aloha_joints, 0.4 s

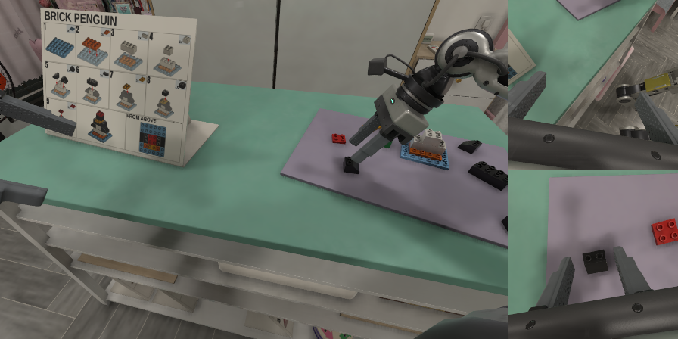R joints -28 83 36 109 -76 77 -38, 391 -385 64, 28 37 -88, 80 -60 0, 49. L joints 61 41 -32 104 -69 90 -41, 413 100 181, -8 -78 -62, -99 16 -7, 110. Torso joints 275. Base. Camera 117 -33 355, 68 -30 -67, -40 -92 0
[1.060, 0.722, -0.564, 1.821, -1.207, 1.574, -0.720, 1.00, -0.485, 1.456, 0.630, 1.908, -1.326, 1.351, -0.669, 0.45, 0.275, 0.000, 0.000, 0.000]

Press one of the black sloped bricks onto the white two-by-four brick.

[1.060, 0.722, -0.564, 1.821, -1.207, 1.574, -0.720, 1.00, -0.514, 1.437, 0.568, 1.912, -1.362, 1.274, -0.698, 0.45, 0.275, 0.000, 0.000, 0.000]
